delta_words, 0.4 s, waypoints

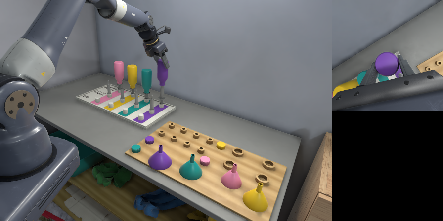R -1 322 1065, 39 87 31, 63 -1 -77, 51. Base. Camera 1326, 2 47 88, 100 -4 0

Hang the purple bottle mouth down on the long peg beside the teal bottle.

R down 52 close 2
